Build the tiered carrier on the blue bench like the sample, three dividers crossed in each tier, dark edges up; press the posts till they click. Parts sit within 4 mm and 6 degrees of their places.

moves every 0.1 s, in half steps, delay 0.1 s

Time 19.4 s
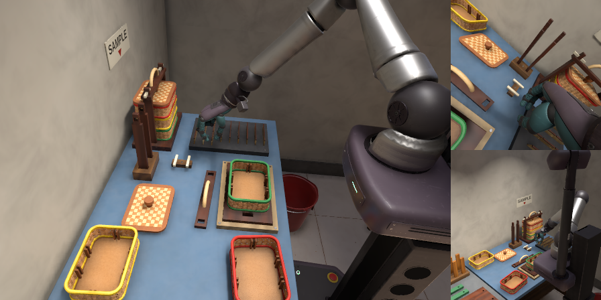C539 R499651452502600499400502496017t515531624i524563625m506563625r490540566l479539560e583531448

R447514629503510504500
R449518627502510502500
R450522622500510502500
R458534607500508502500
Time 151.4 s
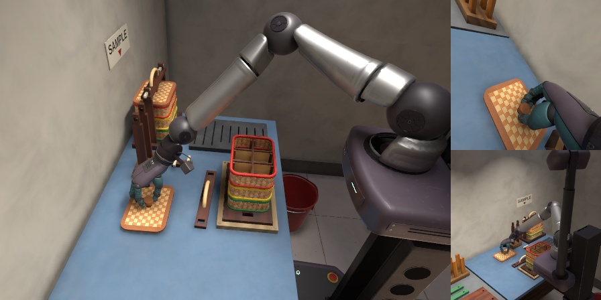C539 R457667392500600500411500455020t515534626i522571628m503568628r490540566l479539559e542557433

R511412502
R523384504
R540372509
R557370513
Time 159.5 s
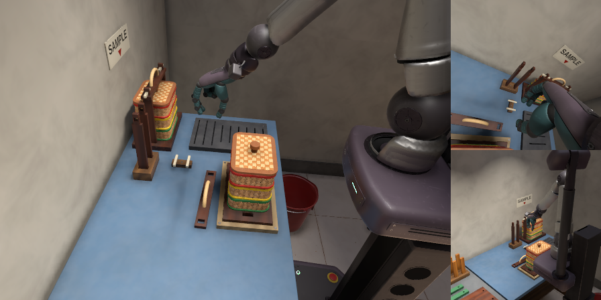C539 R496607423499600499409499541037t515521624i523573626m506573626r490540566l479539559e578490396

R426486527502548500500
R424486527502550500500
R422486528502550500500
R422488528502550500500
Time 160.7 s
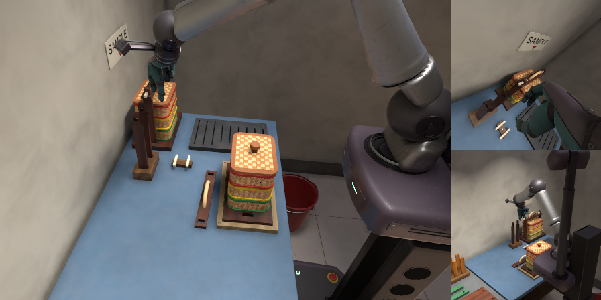C539 R460603436500600500464500593037t515521624i523573626m506573626r490540566l479539559e545506380

R427510527500548500500
R441524522500544500500
R456536516500538500500
R475540508
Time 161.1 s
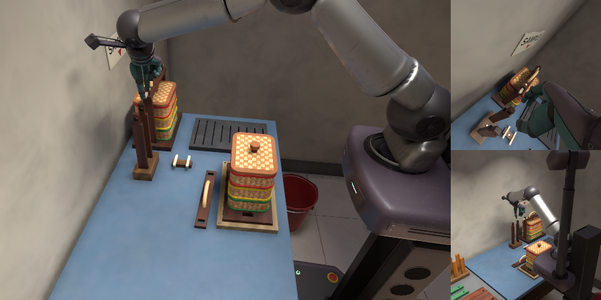C539 R448605440500600500489500599037t515521624i523573626m506573626r490540566l479539559e533519381

R489534504500514502500
hold
hold
hold
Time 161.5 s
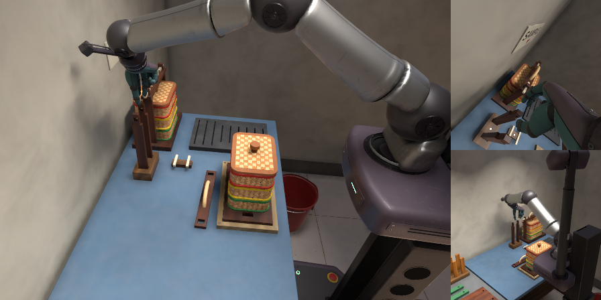C539 R446610441500600500498500600037t515521624i523573626m506573626r490540566l479539559e527528382

hold
R504516501500498500500t500502500i500497500m500497500
R504534501t500505500i500494500m500495500
R504552501i500494500m500494500
R504558499t500505500i500495500m500495500
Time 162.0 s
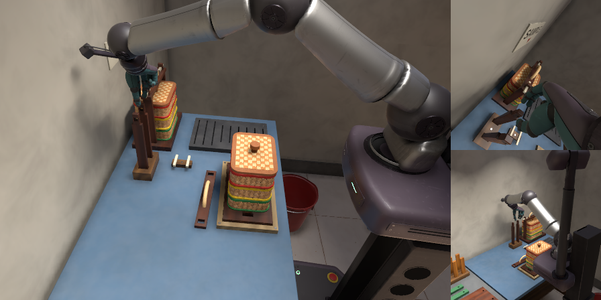C539 R446612441500600500497500600032t515523624i523570626m506570626r490540566l479539559e527529382

R502560500t500501500i500498500m500499500
R504558499t500506499i500496499m500497499r500500499l500500499
R502548500t500502500i500499500m500499500r499500500l500499500
R504536499t500506499i500497499m500496499l500500499
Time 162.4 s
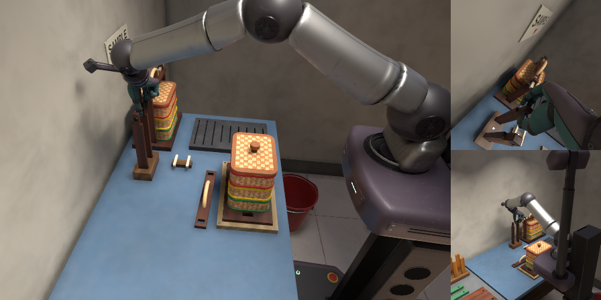C539 R446622441500600500497500600023t515527624i523564626m506566625r490540566l479539559e525533382

R502520500t500499500i500501500m501500500r500500501l500500501
Rt500499500
R502504502
R502500502m500501500
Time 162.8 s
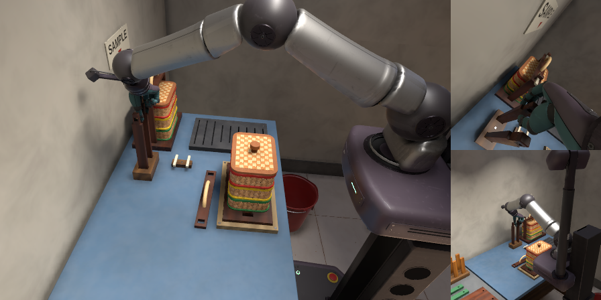C539 R446626441500600500497500600020t515529624i523564625m507564625r490540566l478539560e523535382

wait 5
R504498501
hold
hold
hold
Rt500506500i498496500m498496500
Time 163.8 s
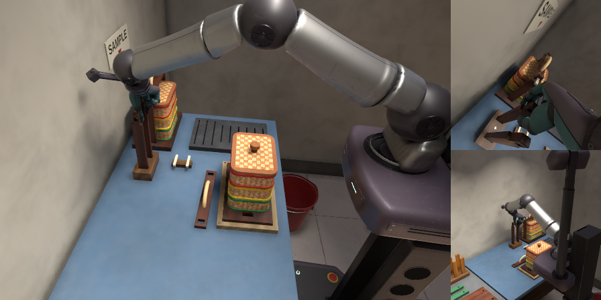C539 R446627441500600500497500600020t515529624i523564625m507565625r490540566l478539560e523535382

Rt500506501m498495500
Rt500506501i499496500m498495500
Rt501506500i500495500m499494499
Rt501506499i500495499m500494498
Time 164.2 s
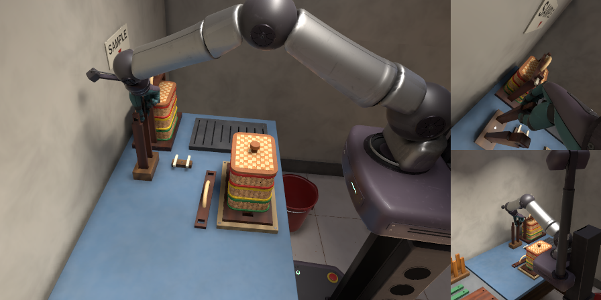C539 R446626441500600500497500600010t515535625i522560625m504560625r490540566l478539560e523535382

Rt501510498i499494499m500493498
Rt501514496i499493498m500492497
Rt501516495m500493496
Rt500516495
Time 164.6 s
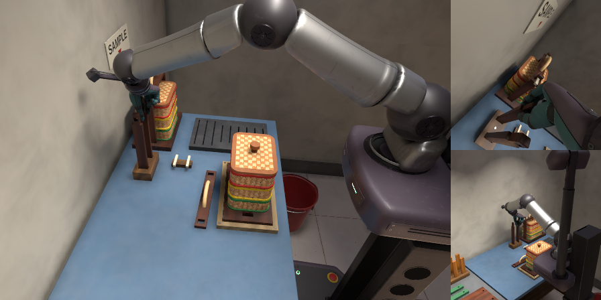C539 R446626441500600500497500600007t516536625i521559626m504557625r490540566l478539560e523535382

hold
Rt499516495
hold
hold
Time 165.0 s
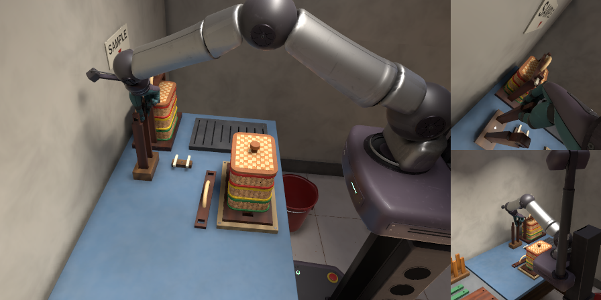C539 R446626441500600500497500600007t515536625i521559626m504558624r490540566l478539560e523535382

R502478500
R502458500
R502436500
R504424499
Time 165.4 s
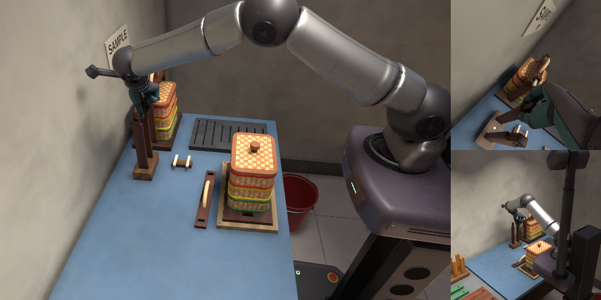C539 R446623441500600500497500600007t515536625i521559626m503558624r490540566l478539560e524534382

R509406494
R520390486
R538380471e549418477
R555380456502500502500e564404471
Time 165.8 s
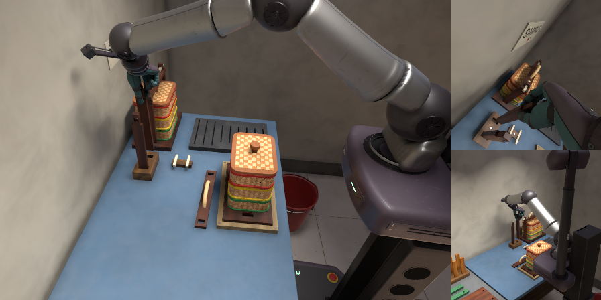C539 R447609440500600500497500600007t515536625i521559626m503558624r490540566l478539560e528527381

R573390443e576398460
R583402431
R593414425
R598424420
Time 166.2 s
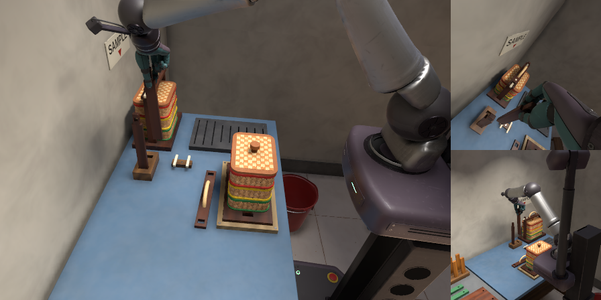C539 R458592431499600501497499600007t515536625i521559626m503558624r490540566l478539560e539511375

R603432417
R605438415500500500500
R607444413
R609448412
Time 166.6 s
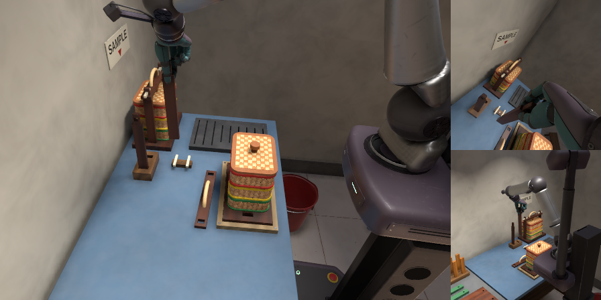C539 R474581417498600501497499600007t515536625i521559626m503558624r490540566l478539560e555497367

R609454412
R611460412500500500500
R612468410
R612476408
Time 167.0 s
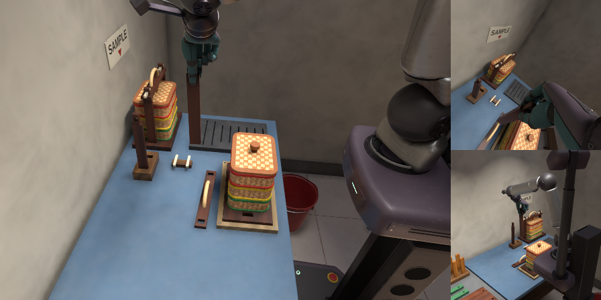C539 R490574403498600502497498600007t515536625i521559626m503558624r490540566l478539560e574488364

R612490408
R612506408500502500500
R611526412
R605548415
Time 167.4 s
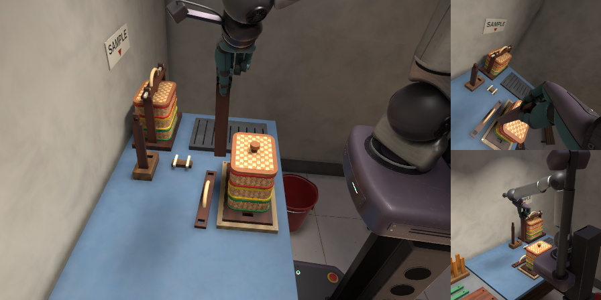C539 R510573386497600502498498600007t515536625i521559626m503558624r490540566l478539560e594484368

R595572425500500500500
R582594433
R566612448500500500500
R552626459
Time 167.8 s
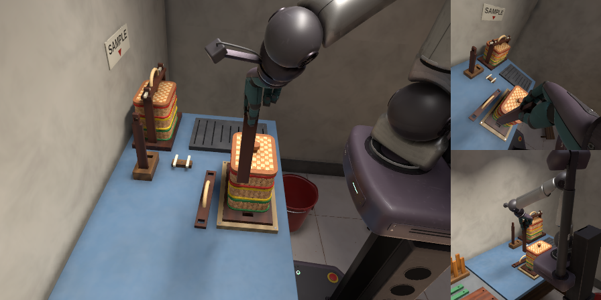C539 R522584376497600502498498600007t515536625i521559626m503558624r490540566l478539560e597483369

R538634473
R527636481500500500500
R517624491
R511608496
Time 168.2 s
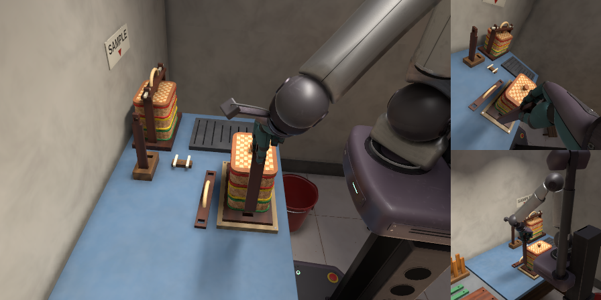C539 R528608371497600503498497600007t515536625i521559626m503558624r490540566l478539560e583486359

R506580499
R504554501
R504530501
hold
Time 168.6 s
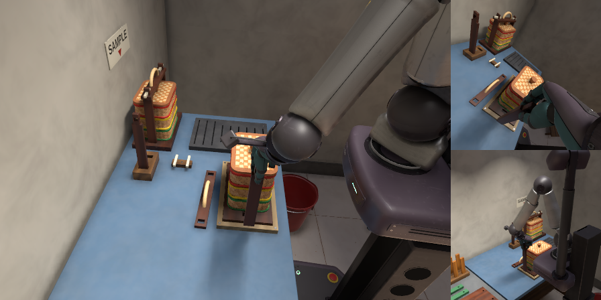C539 R528618371497600503498497600007t515536625i521559626m503558624r490540566l478539560e575490353

R502504502
hold
hold
hold
hold
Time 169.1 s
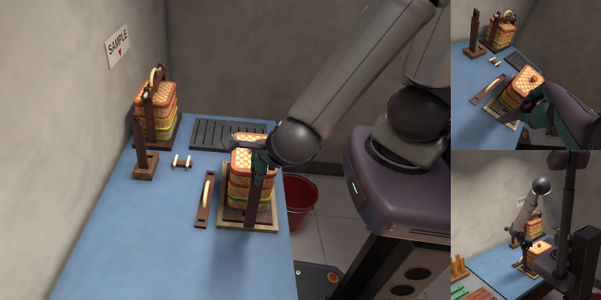C539 R528619371497600502498498600007t515536625i521559626m503558624r490540566l478539560e573491352

hold
R501500504
hold
hold
R503498504
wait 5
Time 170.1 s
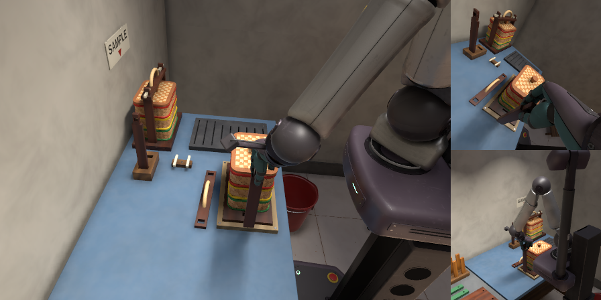C539 R528619371497600502498498600007t515536625i521559626m503558624r490540566l478539560e573491352

hold
R503500518496502503500
R504502536494504503500
R505502550
R505502554494504501500
R505500552
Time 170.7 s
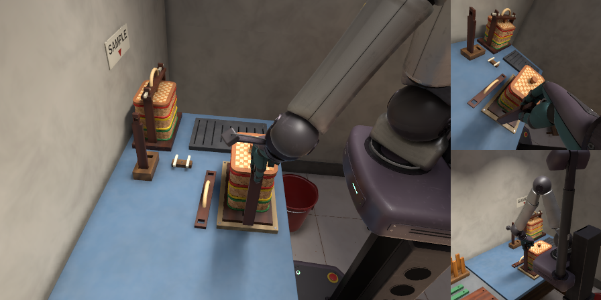C539 R528620375496600501499499600007t515536625i521559626m503558624r490540566l478539560e574490354

R506500548
R504500538
R503500530
R503500518
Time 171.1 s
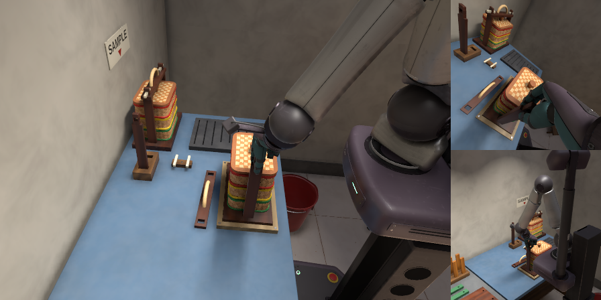C539 R529620382496600499500501600007t515536625i521559626m503558624r490540566l478539560e574490356

hold
hold
hold
hold
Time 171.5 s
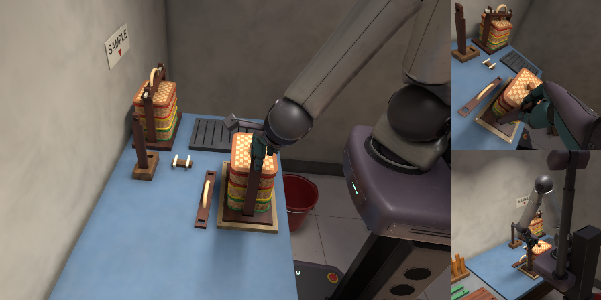C539 R529620384496600499500501600007t515536625i521559626m503558624r490540566l478539560e574490356

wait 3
R501502504
R501504504
R501508504498500500500
R503512504
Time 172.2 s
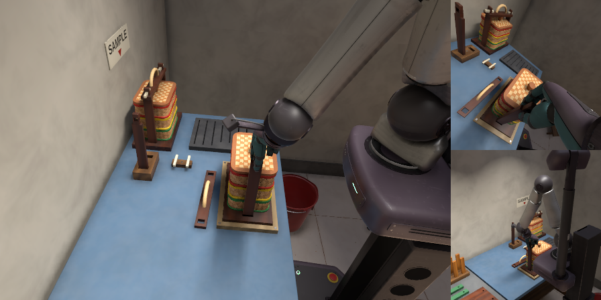C539 R529620384496600499500501600007t515536625i521559626m503558624r490540566l478539560e573490356

R502514502
R502512502
R502508502
hold
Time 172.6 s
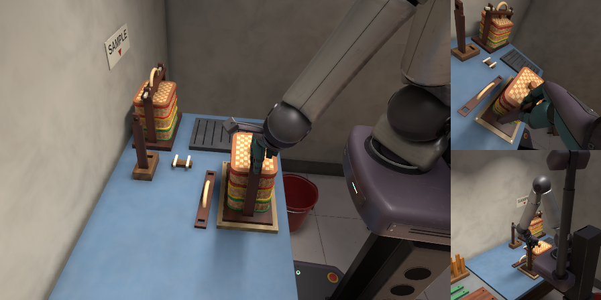C539 R529623384496600498500502600007t515536625i521559626m503558624r490540566l478539560e571491355

hold
hold
R502504502t501511497i502495499m503499500
R502510502t503528488i500487495m502492496r500500497l501500498
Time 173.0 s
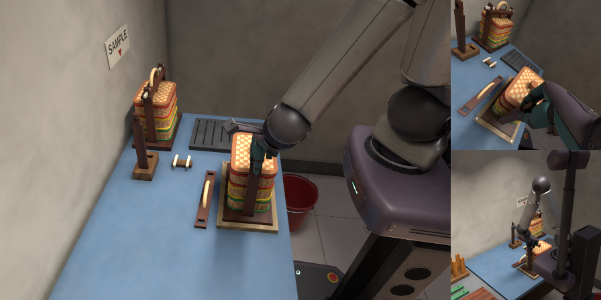C539 R529623384496600498500502600007t515536625i522559626m504558624r490540566l478539560e571491355

R502516502t506542477i498479490m501483491l501500497
R502520502t506546472i496476488m499479488r500500497
R502520502r500500497l501500497
R502520502m496481489r500500497
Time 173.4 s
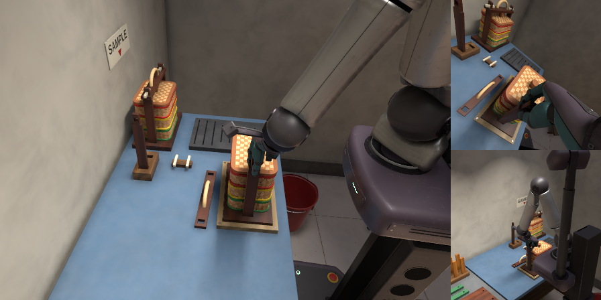C539 R529625384496600498501502600005t516538625i523559626m507558624r490540562l479539557e568492353

R502518500t506544473r500500497l500500498
Rt506545472m498481490r500500497l500500498
hold
R500514502r500501497l500501498
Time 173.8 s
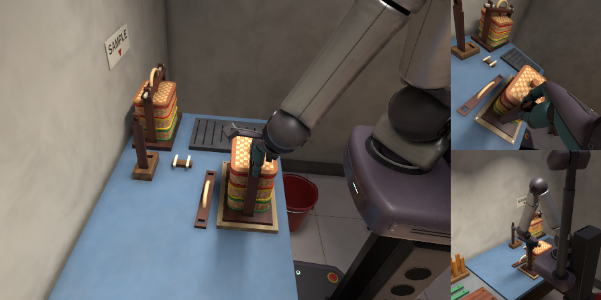C539 R529626384495600498501502600005t516539625i522559626m507558624r491540559l479539554e567493353

hold
hold
R500510502t502525490i499488496m499490496
R500504502t500501500i500499500m500499500r500499501l500499501
R500500502t500498500i500502500m500502500
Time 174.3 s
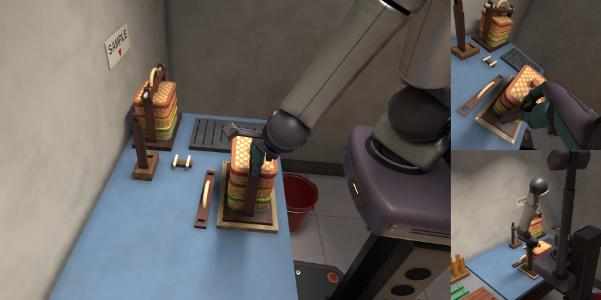C539 R529626384495600498500502600006t516538625i522559626m507558624r491541557l479540552e567493353

R500496500t500497500i499504500m500504500
Rt500491499i500509500m500509500r500500502l500500502
R502494502t500491499i501507500m500508501
Rt500494499i502502500m500502501r499501504
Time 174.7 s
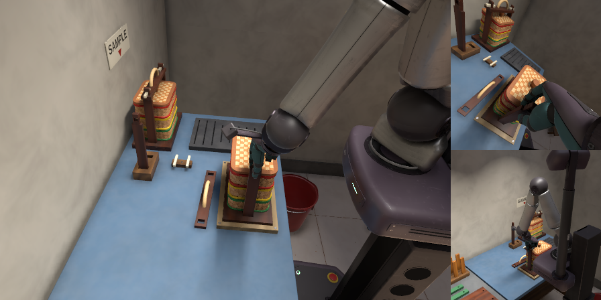C539 R529625384496600498500502600023t515529625i522567626m507567624r491540560l478539555e568492353

Rt500499500r500500504l500500502
Rr500499503
Rr500500502
R502496502t500501500i500499500r500500502l501500502
R502476502
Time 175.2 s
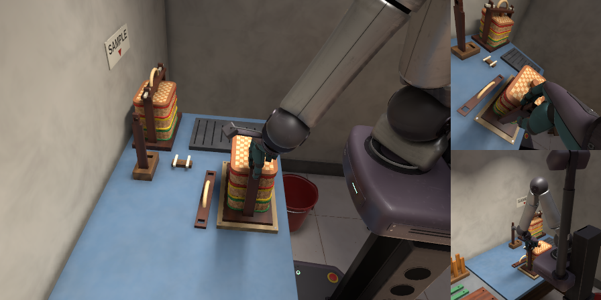C539 R529625384496600498500502600023t515528625i524566626m507565625r490540564l478539557e568492353

R502452502r500500502
R502428502l500500502
R502416502
R497414505
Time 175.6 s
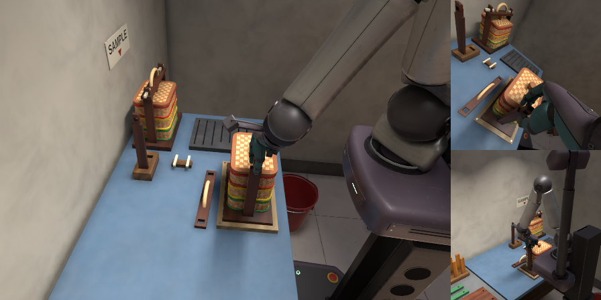C539 R529620384496600498500502600022t515528625i524565626m507565625r490540566l479539559e574489357

R488418510
R458432526
R426448539502498498500
R398466554
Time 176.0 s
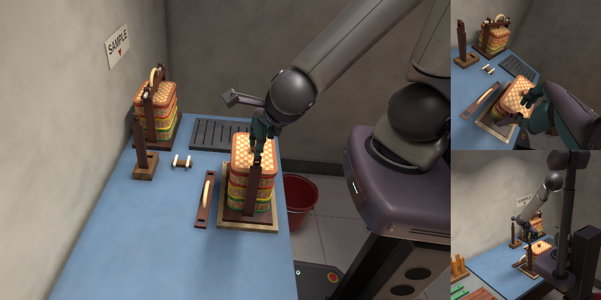C539 R525606386495600498500502600022t515528625i524565626m507565625r490540566l479539560e585485364

R381480561
R373490566
R372494569500498500500
R372496569e402540509
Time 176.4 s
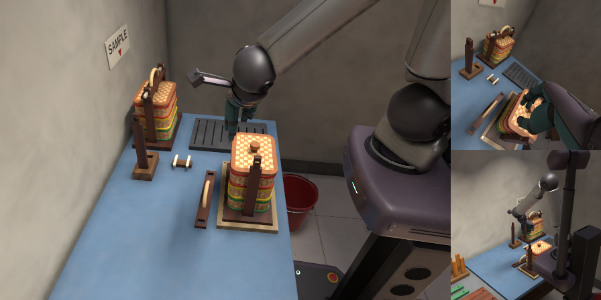C539 R510602394497600499500501600022t515528625i524565626m507565625r490540566l479539560e576488362

R372496569502498500500e401544515
R372496569
R372498569502498500500
R371498567
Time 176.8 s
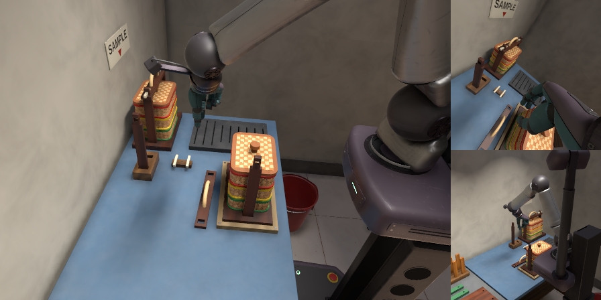C539 R486602406498600499499501600022t515528625i524565626m507565625r490540566l479539560e557496365

R371498567500498500500
R373498566
R375498566500500500500
R381504563500500500500
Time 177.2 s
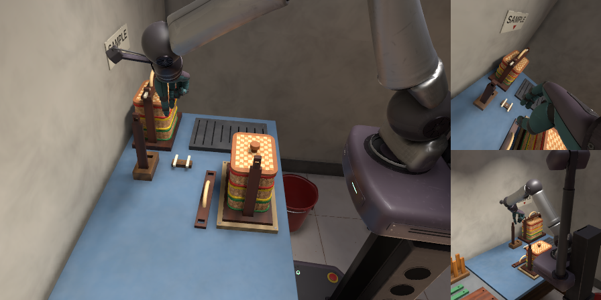C539 R468602415499600499498501600022t515528625i524565626m507565625r490540566l479539560e546504368

R389514560502498500500
R411530548
R435542536
R463544521
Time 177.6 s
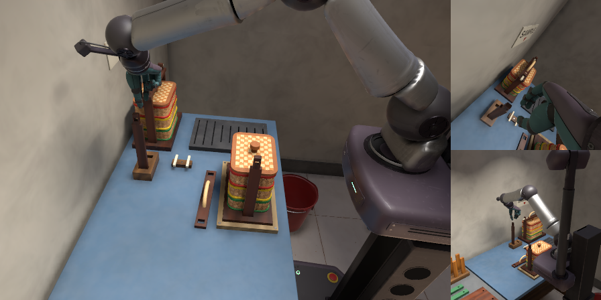C539 R450603425500600500497500600022t515528625i524565626m507565625r490540566l479539560e533518375

R483536509
R496524503500500500500
hold
hold
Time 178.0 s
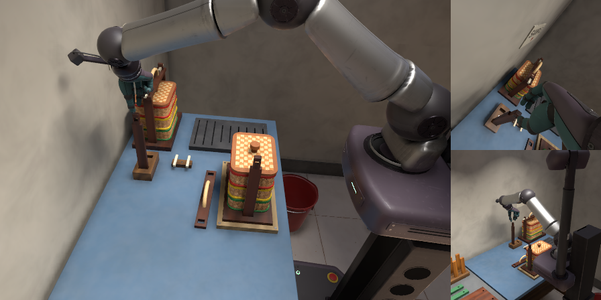C539 R445610427500600500497500600022t515528625i524565626m507565625r490540566l479539560e528525377

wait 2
R502498502
hold
R502508502
R504524499500500502500
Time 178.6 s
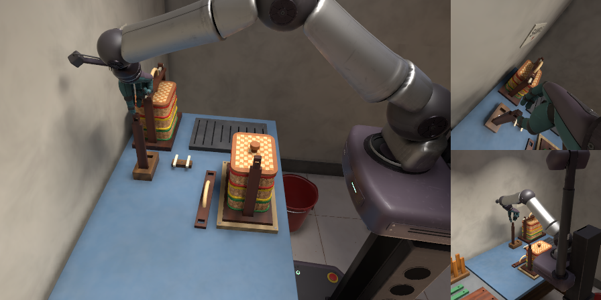C539 R445610427500600500497500600022t515528625i524565626m507565625r490540566l479539560e528525377

R504542499
R504552499
R502558502
R504560501e485530509
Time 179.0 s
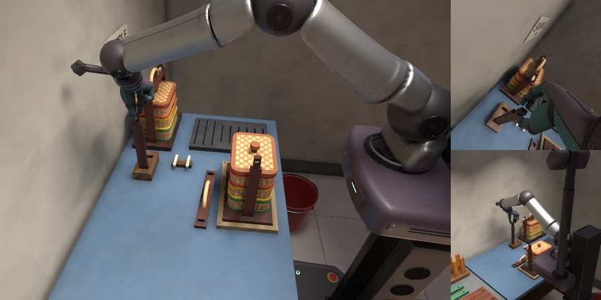C539 R445618427499600500497500600022t515528625i524565626m507565625r490540566l479539560e526528376

R502554502e488528510
R504542501498500500500e489522508
R502528502
hold
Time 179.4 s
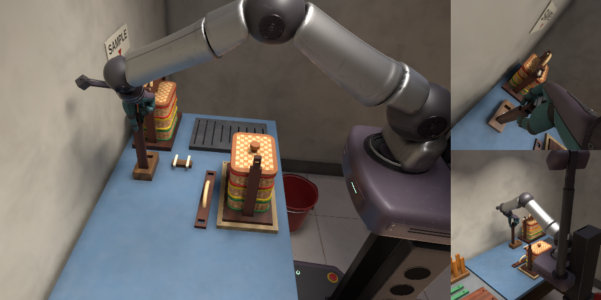C539 R445625427499600500497500600022t515528625i524565626m507565625r490540566l479539560e525531377

hold
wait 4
R504498499
R504498497
hold
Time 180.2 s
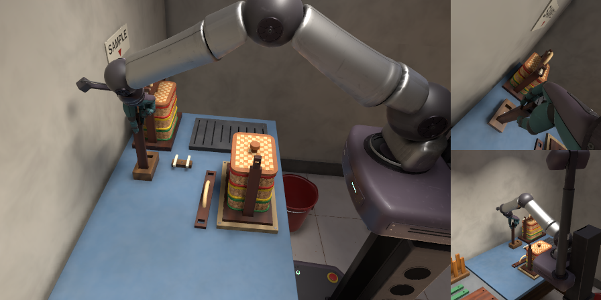C539 R445626427499600499497501600022t515528625i524565626m507565625r490540566l479539560e524532377

hold
hold
hold
Rt500508500i498496500m498495500
hold
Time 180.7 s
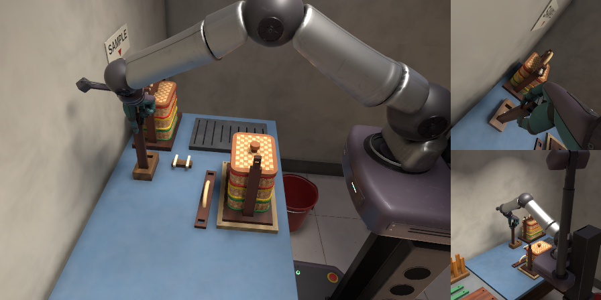C539 R445626427499600499497501600022t515528625i523565626m506565625r490540566l479539560e524532377

Rt500508500i499495500m498494500
Rt500506500i499494499m499494499
Rt500506499i499493498m500493498
Rt501510498i499492497m500492496
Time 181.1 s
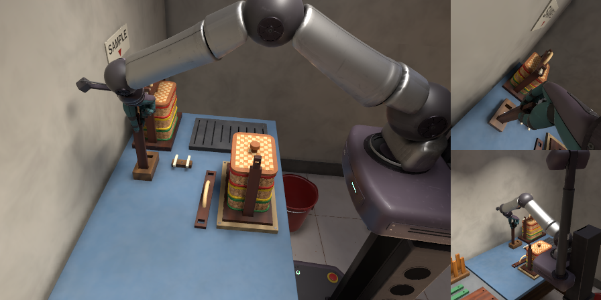C539 R445626427499600499497501600009t515535625i521560626m504558625r490540566l479539560e524532377

R502500502t501513496i500492497m500492496
Rt500514496
Rt500515496
Rt499516495
hold
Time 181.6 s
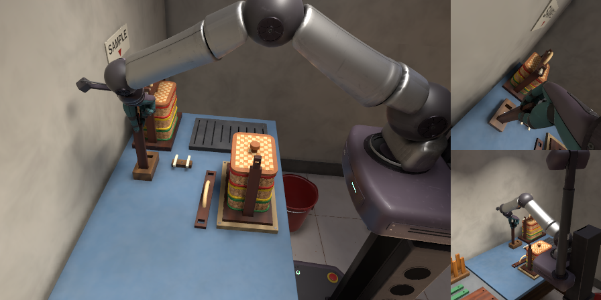C539 R445626427499600499497501600007t515536626i522559625m503557624r490540566l479539560e524532377

hold
R502478502
R502456500
R502434500
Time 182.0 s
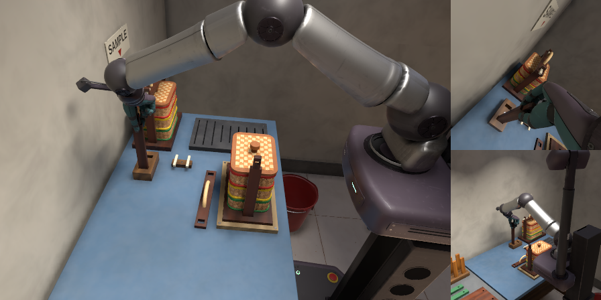C539 R445626427499600499497501600007t515536626i522559625m503557625r490540566l479539560e525532377

R506424501
R521424506
R543430515
R580446527
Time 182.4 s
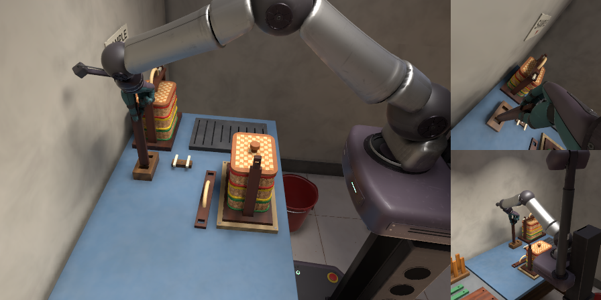C539 R446616427499600499497500600007t515536626i522559625m503557625r490540566l479539560e528526377

R612464538500500502500
R633480544
R646490546e576420503
R648496548e574428506
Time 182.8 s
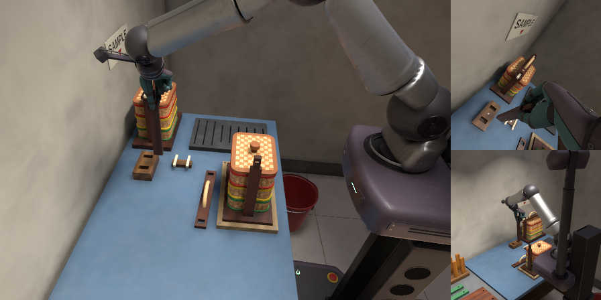C539 R460609432498600500497500600007t515536626i522559625m503557625r490540566l479539560e537513376

R650500547500502500500e572436506
R650502547e570442504
R650502547500502502500e567448503
R651502549e565454503
